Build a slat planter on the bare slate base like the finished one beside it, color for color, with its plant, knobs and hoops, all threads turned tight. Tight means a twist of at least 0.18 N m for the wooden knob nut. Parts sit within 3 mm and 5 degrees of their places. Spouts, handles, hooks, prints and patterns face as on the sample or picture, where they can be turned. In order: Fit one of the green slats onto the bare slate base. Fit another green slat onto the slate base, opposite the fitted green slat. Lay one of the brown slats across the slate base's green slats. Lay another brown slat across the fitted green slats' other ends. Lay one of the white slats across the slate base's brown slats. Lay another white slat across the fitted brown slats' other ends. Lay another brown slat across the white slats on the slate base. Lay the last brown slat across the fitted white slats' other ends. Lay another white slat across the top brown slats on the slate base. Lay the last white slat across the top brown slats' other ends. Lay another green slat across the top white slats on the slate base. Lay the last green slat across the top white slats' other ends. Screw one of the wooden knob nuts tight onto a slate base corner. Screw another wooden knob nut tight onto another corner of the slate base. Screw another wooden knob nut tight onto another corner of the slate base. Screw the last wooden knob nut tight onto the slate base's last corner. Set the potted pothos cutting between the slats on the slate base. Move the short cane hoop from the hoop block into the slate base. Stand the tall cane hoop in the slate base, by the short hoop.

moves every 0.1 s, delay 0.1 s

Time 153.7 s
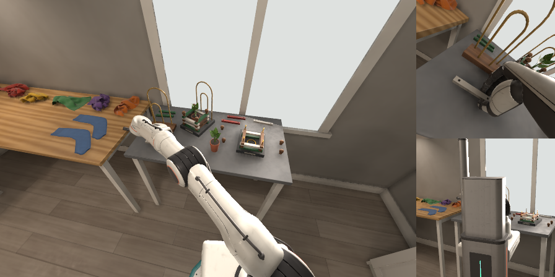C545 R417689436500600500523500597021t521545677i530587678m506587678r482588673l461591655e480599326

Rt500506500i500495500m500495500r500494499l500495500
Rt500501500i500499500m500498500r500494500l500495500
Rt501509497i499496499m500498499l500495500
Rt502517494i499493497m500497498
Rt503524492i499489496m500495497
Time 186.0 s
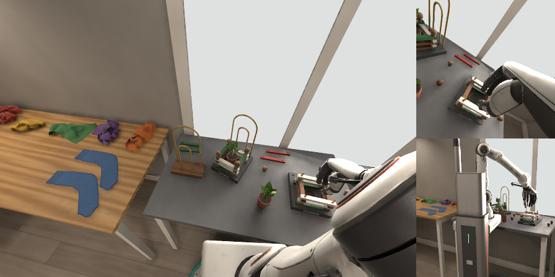C545 R611648340500600501526499596025t521544677i530590678m505590678r482590673l461593655e534529259

R459480524500498502500
R458482525
R458483524500499502500
R457484525500499502500
R457485525500499502500
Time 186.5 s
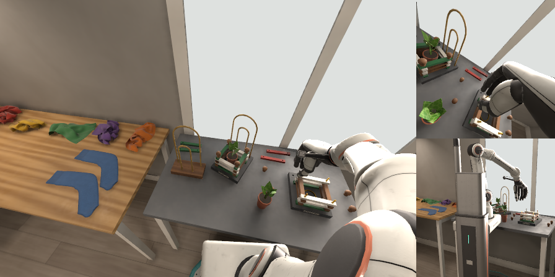C545 R588637353498600500524500597025t521544677i530590678m505590678r482590673l461593655e525530248

R457486526500498503500
R457487527
R456489527500499502500
R456489527500499502500
R458490527500498503500
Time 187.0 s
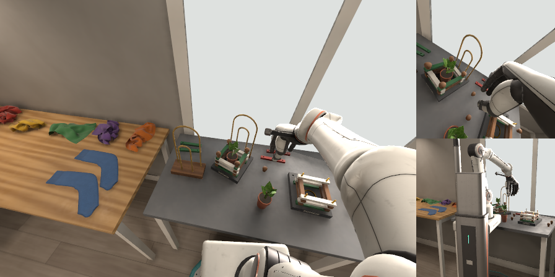C545 R563630368496600499522502598025t521544677i530590678m505590678r482590673l461593655e529530243

R457492528
R457494528501498502500
R457495529501498502500
R457497530500498503500
R457499530500498503500
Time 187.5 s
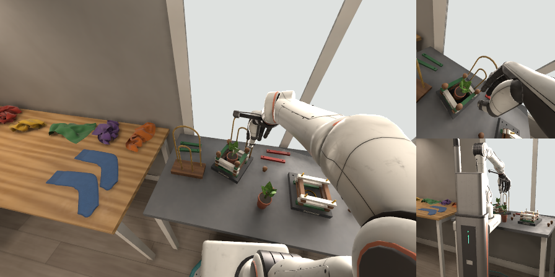C545 R540625383494600499519503598025t521544677i530590678m505590678r482590673l461593655e535529252

R459502530500498503500
R459504530500498502500
R459507531500498502500
R460510531501497503500
R462515532501497503500
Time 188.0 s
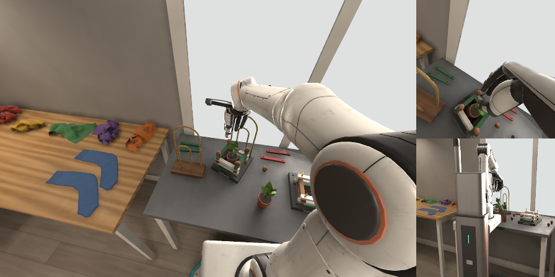C545 R516627400491600496515505599025t521544677i530590678m505590678r482590673l461593655e534529271

R464518531500498503500
R466522530500498503500
R469526530501498502500
R471531529501497502500
R474535528500497502500
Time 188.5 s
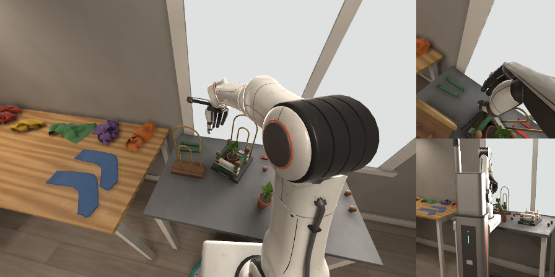C545 R497636415489599495510507599025t521544677i530590678m505590678r482590673l461593655e528535292

R479539526500498503500
R482542524501498503500
R486545520501498502500
R489547517501498502500
R493546512
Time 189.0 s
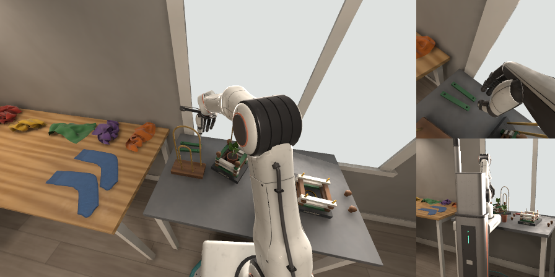C545 R483656429486599492504508600025t521544677i530590678m505590678r482590673l461593655e521548312

R498542507501499501500
R501532503
R503520502501500501500
R503508500
hold
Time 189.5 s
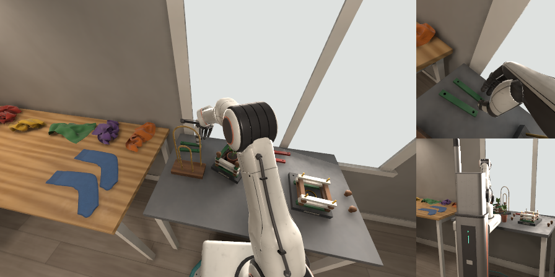C545 R479679434485599492501508600025t521544677i530590678m505590678r482590673l461593655e518557322

hold
hold
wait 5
R502498499
hold
hold
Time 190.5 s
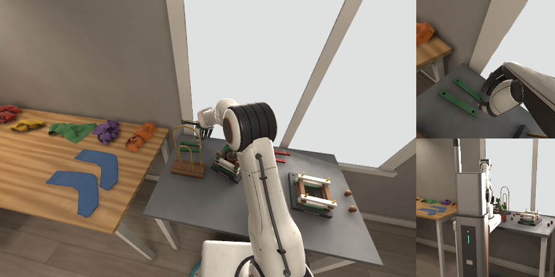C545 R480679434485599492501508600025t521544677i530590678m505590678r482590673l461593655e518557322

hold
R500504499
R499509500
R498512500
R499511500
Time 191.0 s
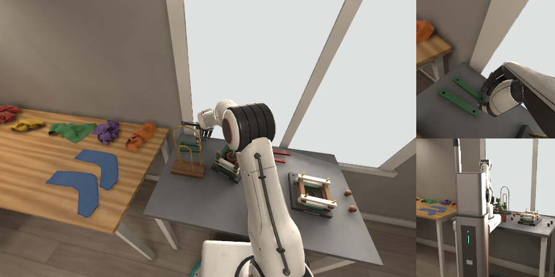C545 R479681434485599492501508600025t521544677i530590678m505590678r482590673l461593655e518558323

R500511500
R501509500
R501504499501501500500
hold
hold
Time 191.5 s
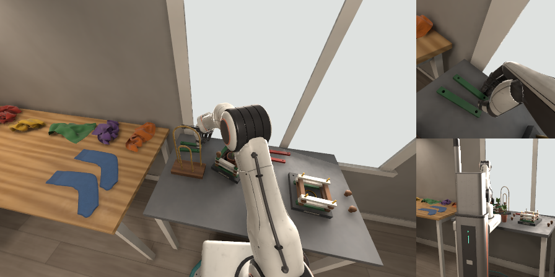C545 R479687435485599493502508600025t521544677i530590678m505590678r482590673l461593655e517561325

hold
Rt500503500i500499500m500498500r500497500l500497500
Rt500505500i500497500m500495500r500494500l500495500
Rt500505500l500495500
Rt500505500i500497500m500495500r500494500l500495500
Rt500505500i500496500m500495500r500494500l500495500
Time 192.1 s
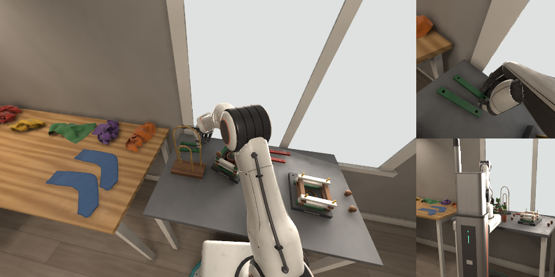C545 R479687435485599493502507600018t521548677i530588678m505586678r482585673l461589655e517561325

Rt500504500m500495500r500494500l500495500
Rt500505500i500496500m500495500r500494500l500495500
Rt500501499i500501500m500500499r500499500l500498500
Rt500505498i500499500m500499499
Rt500506498
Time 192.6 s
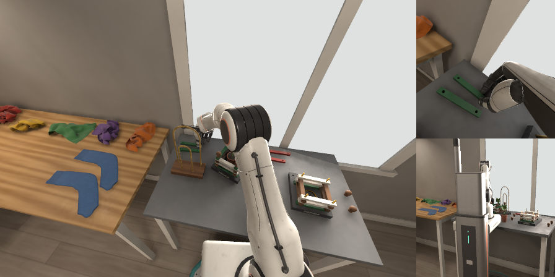C545 R479687435485599493502507600009t521552677i530584678m505581679r482577673l461582655e517561325

Ri500498499
Rm501498499l500499500
Rt500503499i500498499r500499500
hold
Rm500498500
R502500499
R505500499500499500500
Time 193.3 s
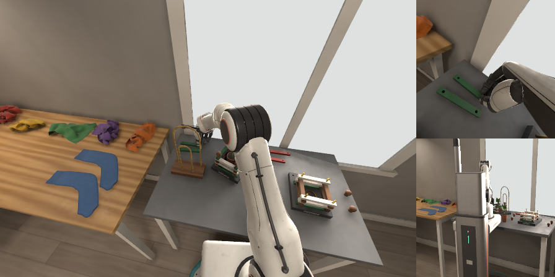C545 R479687435485599493502507600002t522558675i530582677m506581678r482578673l461581655e517561325

R508500499500498499500
R511501499501498499500t499502499
R513501498501498498500t499503499i500499500
R513501498t499504499
R510501499500499499500t499504499i500498500m500498499
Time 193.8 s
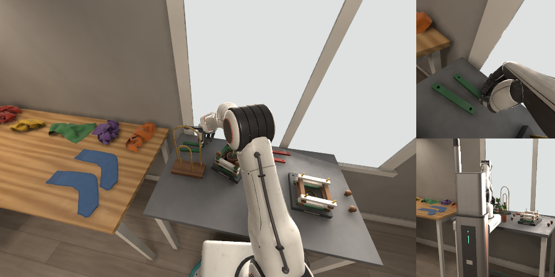C545 R484687435487599493499506600002t523558675i530582677m506580678r482578673l461581655e519560325

R507501499500499499500
hold
hold
hold
R507501499501498499500
R513501499501497498500
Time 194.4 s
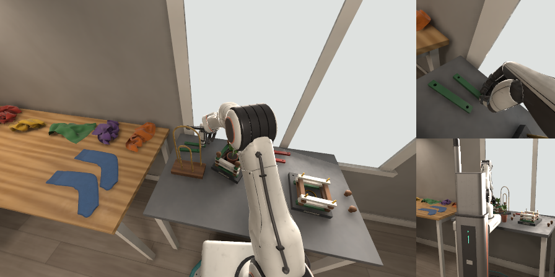C545 R486687435488599493498506600001t523558675i530581677m506580678r482578673l461581655e520560325

R518501498501497498500
R520501498501497498500
R521502498501496498500
R521502499501496497500
R519502499501497497500
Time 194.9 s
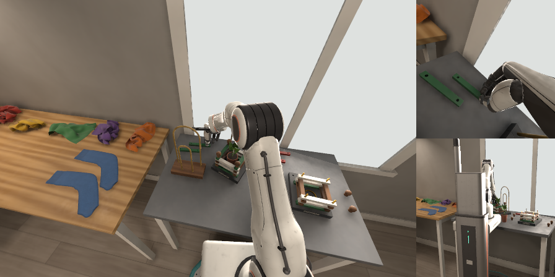C545 R494687435492600495492504600001t523558675i530581677m506580677r482578673l461581655e523558325

R516502498501497498500
R510502498
hold
hold
hold
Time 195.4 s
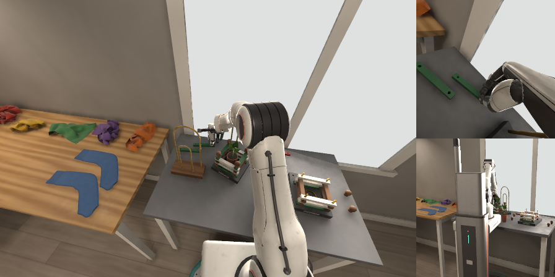C545 R500687435495600496489503599001t523559675i530581677m506580677r482578673l461581655e526558325

Rt499502499i500500499m500499499r500501500l500501500
Rt499495500i500503500m500504500r500506500l500506500
Rt498487502i500507501m500508501r500511500l500510500
Rt498485502i500508501m500509501r500511500l500510500
Rt498484502i500506501l500507500
Rt498490501
hold
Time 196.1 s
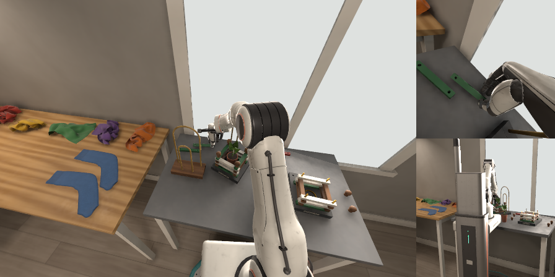C545 R501687435495600496489503599020t522547676i530588678m506588678r482589673l461591655e526558325

Rt500501500
R500496499
R500492499500501500500t501503500
R499490498501504499500
R498491497501506498500
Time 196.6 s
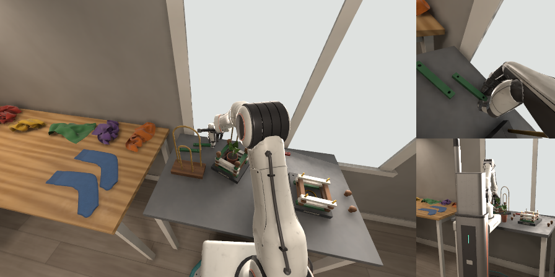C545 R501686435495600496489503599026t521542677i530590678m506590678r482590673l461593655e526557324

R497493496501507497500
R496494496502507497500
R497494497502506497500
R497495498502506498500
R498496499
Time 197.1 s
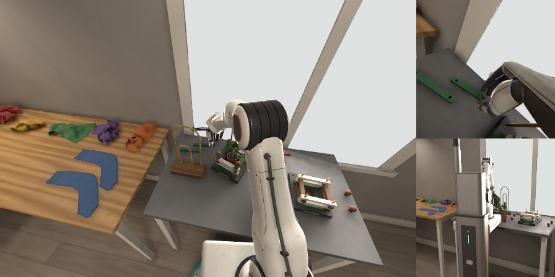C545 R499683434499600499502501600025t521543677i530590678m506590678r482590673l461593655e522554321

hold
R501499499
hold
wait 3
R499502500
R498506502
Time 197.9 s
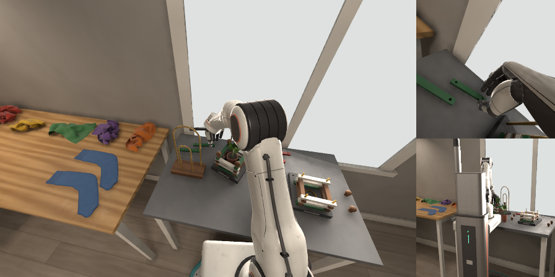C545 R498682434500600500504500600025t521543677i530590678m506590678r482590673l461593655e521554320

R498510502
R499512501
R500511500
R500509499
hold
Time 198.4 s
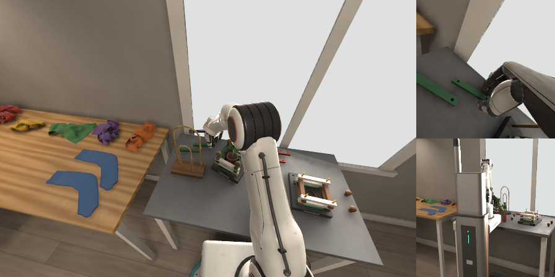C545 R497688435500600500504500600025t521543677i530590678m506590678r482590673l461593655e520557323

hold
hold
R501500500t500503500i500497500m500497500r500496500l500497500
Rt500505500i500495500m500495500r500494500l500495500
Rt500506500i500495500m500495500r500494500l500495500
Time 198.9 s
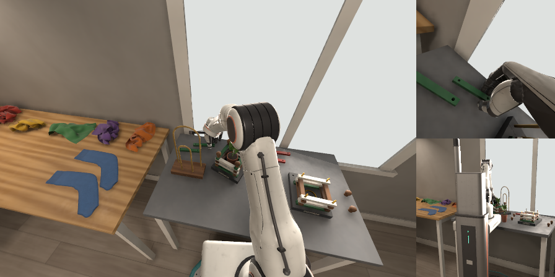C545 R497689435500600500504500600024t521543677i530588678m506588678r482588673l460592655e520558324

Rt500506500i500495500m500495500r500494500l500495500
Rt500506500i500495500m500495500r500494500l500495500
R501501499t500502499i500495500m500495500r500494500l501495500
Rt500507498i500498499m500499499l501495500
Rt501515495i499495497m500498498
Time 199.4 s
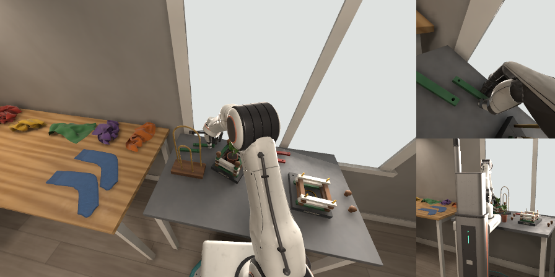C545 R497689435500600500504500600015t521546678i530583679m506582679r482579673l461584655e520558324

R501500499t502523492i499491496m500496497l500498500
R501494499t502524492i499489496
R501485500500501500500t502521493m500494497
R501470500500506499500i500487496r500499499
R501458500500511499500
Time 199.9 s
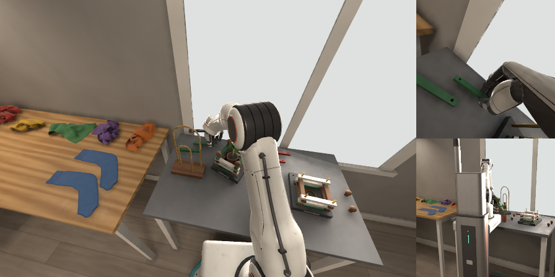C545 R497685435500600500506500600012t522550676i530584678m505583678r482578673l461581655e520557323

R501450500500515500500
R502447500500519500500
R501445499500521499500
R502446497499522499500
R503445495499524499500
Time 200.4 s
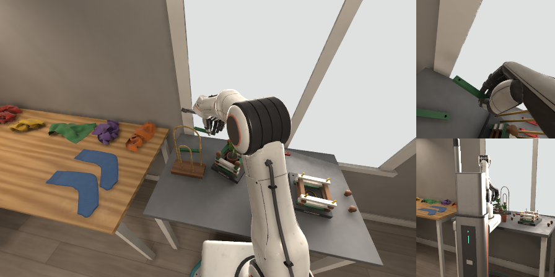C545 R498658435500600501539499592012t522550676i531584678m505583678r482577672l461581655e519549314

R505446492499526499500
R506450488499526499500
R508452485499526499500
R510455481499527499500
R512458477499527499500
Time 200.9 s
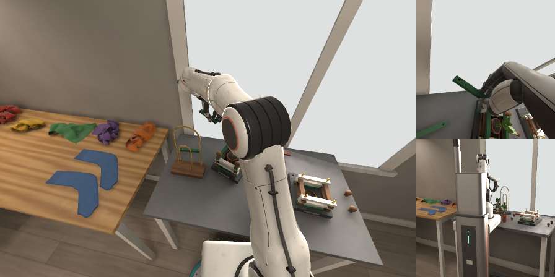C545 R501633430500600500575500567012t522550676i531584678m505583678r482577672l461581655e516546309

R516462472499526499500
R519464467498526500500
R523469462498525500500t501520494
R526475460498522499500
R529482458498520499500
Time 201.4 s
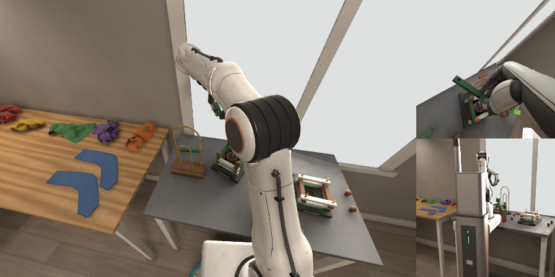C545 R511611412500600500598500519012t522550676i531584678m505583678r482577672l461581655e517543305

R531487457498517500500
R533492457498514500500
R535496457497513499500
R536501458497511499500
R537504459498508500500
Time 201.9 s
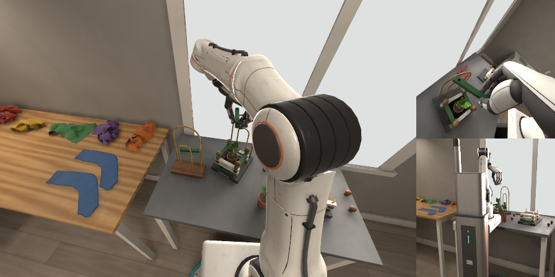C545 R528606390499600499600501490012t522550676i531584678m505583678r482577672l461581655e525535291

R538506461498506499500
R539509462498506499500
R539512464499505499500
R540513465499504499500
R540515467499503499500
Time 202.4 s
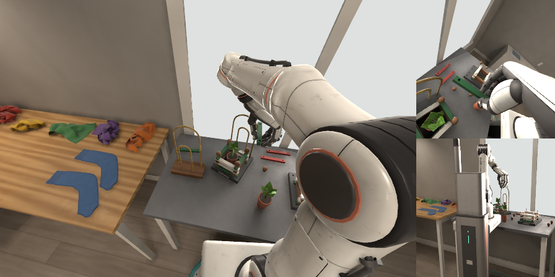C545 R549612370499600498598501480012t522550676i531584678m505583678r482577672l461581655e533530273

R541517469498503499500
R541519471
R541521473499502499500
R542523474t500519494i498486495m501493497
R542523476
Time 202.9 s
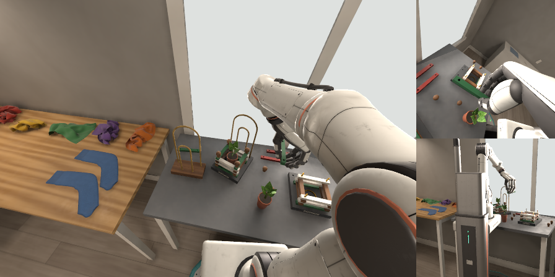C545 R571622354498600497597501476012t522550676i530584678m505583678r482577672l461581655e536529260

R542526477499501499500
R540527480
R541531482
R538532485500501498500
R533535488
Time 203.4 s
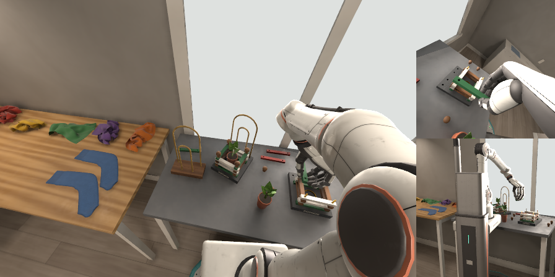C545 R591636345498600497597501475012t521550676i529583678m506583678r482578672l461581655e535529259

R525533492
R516527495
R507518497
R502508499
hold
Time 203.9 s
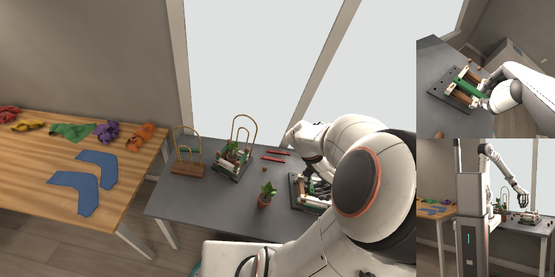C545 R603651341498600496597501474012t521550676i529583678m506583678r482578672l461581655e538529267

R500500499500500500500
hold
R500500500
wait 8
R499500500
hold
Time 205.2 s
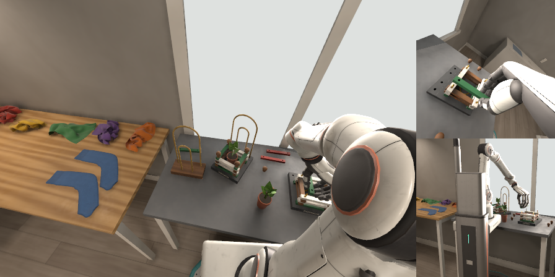C545 R603652341499600497597500474012t521550676i529583678m506583678r482578672l461581655e538529267

hold
hold
R500504501501498499500
R499509503501497497500
R499510503501498498500
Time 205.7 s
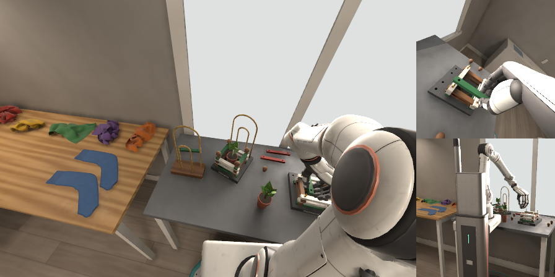C545 R603653341500600497597500476012t521550676i529583678m506583678r482578672l461581655e538529268

R499509502501498499500
R500508500
R500508499
R500508499
R500507500
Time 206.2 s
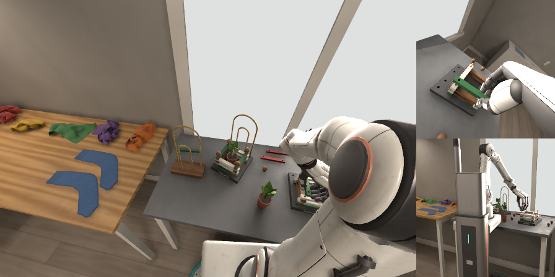C545 R603659342502600498598498478012t521550676i529583678m506583678r482578672l461581655e540529271

R500504500
hold
hold
R500501500
R500502500
hold
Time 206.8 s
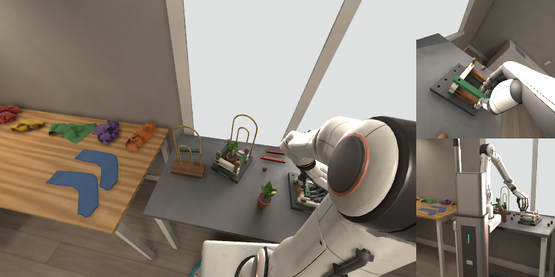C545 R603661342502600498598498478012t521550676i529583678m506583678r482577672l461581655e540530272

hold
R500500499
hold
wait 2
R499504499501500500500
R499508499502500499500
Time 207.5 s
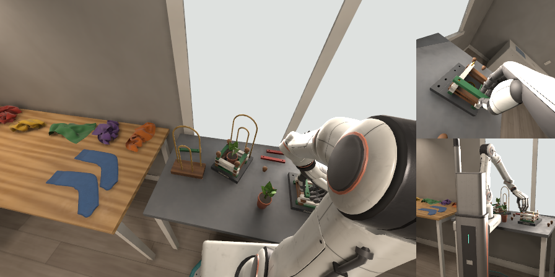C545 R603661342502600498598498478012t521550676i529583678m506583678r482577672l461581655e540530273

R499510499502500499500t502519494i500486495r500501500
R499512498502500500500
R499510499
hold
hold
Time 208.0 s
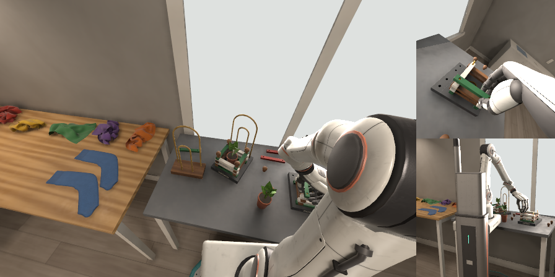C545 R603664342503600502598498478012t521550676i530583678m506583677r482579672l461581655e541530273

R499505499500500500500t501510498i500493498m500497499
Rt499500500i500499500m500499500
Rt500499500i500501500m500501500r500501500l500501500
Rt500499500i500502500m500502500r500502500l500502500
R500500500t500498500i500502500m500502500r500503500l500503500
Rt500497500i500503500m500503500r500504500l500504500
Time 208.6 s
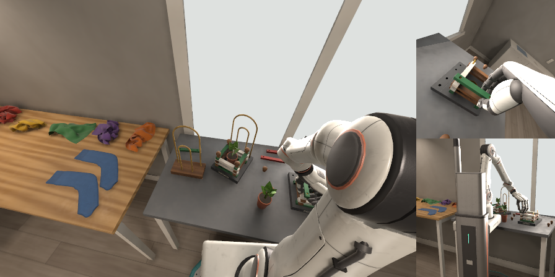C545 R603665342503600501598498478016t521548677i530585678m506585678r482580672l461582655e541530274

Rt500495500i500504500m500505500r500509500l500509500
Rt501497500m500504500r500509500l500509500
Rl500507500
hold
hold
